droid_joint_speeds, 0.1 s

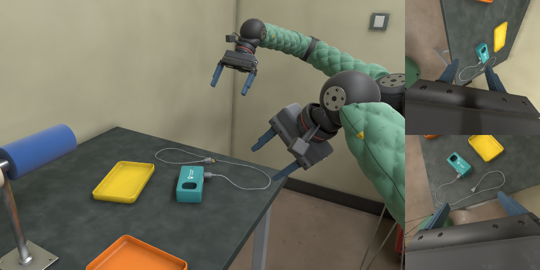R joints 68 103 -46 131 -75 66 -1, 540 -500 242, 54 27 -79, 52 -85 6, 110. L joints 72 30 -48 119 79 -88 104, 680 -35 230, 28 -57 -77, 30 -71 63, 61. Torso joints 497. Camera 1026 462 556, -34 -84 -41, -93 38 0

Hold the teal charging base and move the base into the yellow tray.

[-0.09, -0.41, 0.12, -0.15, -0.05, 0.36, -0.14, 0.00, 0.16, -0.18, -0.28, 0.06, -0.36, -0.07, -0.32, 0.50, 0.000]
